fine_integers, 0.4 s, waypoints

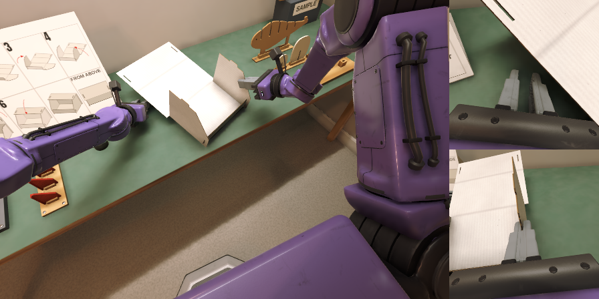R 616 -321 105, 81 42 -41, 46 -89 1, 1. L 748 8 23, 77 -40 -50, -46 -89 0, 20. Camera 114 -30 579, 51 -23 -83, -41 -91 0
61645,-32066,10515,-23672,-5864,-15427,100,74810,770,2346,24618,-6053,14231,2000

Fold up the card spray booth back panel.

63182,-31209,9397,-25039,-6259,-13703,0,74882,49,6814,23504,-7696,13725,2000
